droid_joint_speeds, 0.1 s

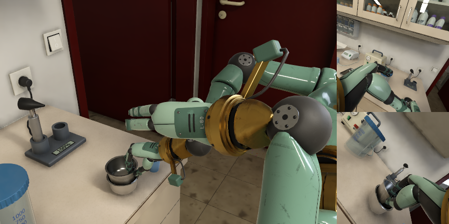R joints 102 -8 59 90 -143 -71 115, 472 79 68, 40 2 -91, 91 12 40, 0, tips 12 32 104, 17 45 105, 4 44 105. L joints 160 95 98 139 104 90 -66, 286 223 358, 55 -69 -46, -78 -63 1, 81, tips 13 10 103, 18 -89 104, 3 -89 105. Torso joints 727. Camera 83 565 591, 44 -74 -50, -86 -51 0

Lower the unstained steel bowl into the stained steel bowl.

[-0.15, -0.45, 0.08, -0.61, 0.36, -0.45, 0.07, 1.00, 0.000, 0.000, 0.000, 0.000, 0.000, 0.000, 0.000, 0.000, 0.000, 0.00, -0.02, 0.00, 0.01, -0.01, -0.01, 0.03, 0.00, 0.000, 0.000, 0.000, 0.000, 0.000, 0.000, 0.000, 0.000, 0.000, 0.000]
